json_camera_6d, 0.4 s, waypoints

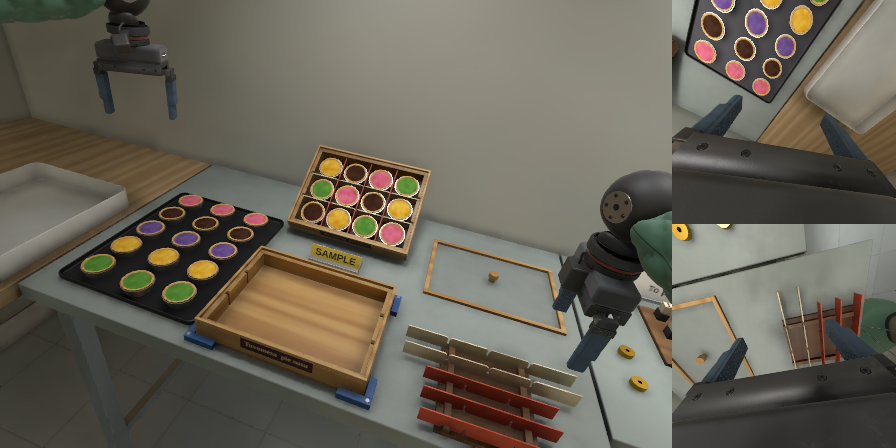R 342 156 566, -11 84 53, -30 48 -82, 110. L -387 -227 768, -11 84 53, -99 -7 -10, 110. Camera 513, 11 -84 -53
{"right": {"position": [0.342, 0.156, 0.566], "rotation": [0.948, 0.251, -0.198, -0.299, 0.479, -0.825], "gripper": 0.110}, "left": {"position": [-0.387, -0.227, 0.768], "rotation": [0.043, 0.538, -0.842, -0.993, -0.071, -0.096], "gripper": 0.110}}

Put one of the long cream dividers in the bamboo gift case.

{"right": {"position": [0.337, 0.187, 0.586], "rotation": [0.948, 0.249, -0.199, -0.300, 0.483, -0.823], "gripper": 0.070}, "left": {"position": [-0.387, -0.227, 0.768], "rotation": [0.043, 0.539, -0.841, -0.993, -0.070, -0.095], "gripper": 0.110}}
